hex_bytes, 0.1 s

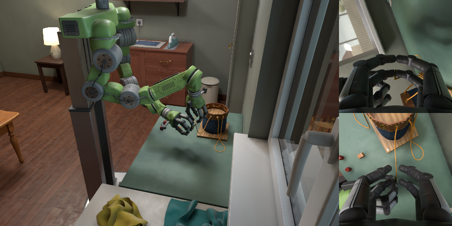R 143 663 1129, 16 97 18, 75 0 -66, 14, tips 19 -15 146, 18 15 147, -18 15 147, -18 -15 146. L 114 710 1088, 77 25 -58, 0 92 39, 0, tips 18 7 130, 18 -6 130, -18 -7 131, -18 8 130. Base. Camera 1638, 0 49 87, 100 0 0

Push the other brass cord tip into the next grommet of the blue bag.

8017FF80C800800800E39800800800800800800800800800800800800800800800800800800FFF800800800800800800800800800800800800800800800
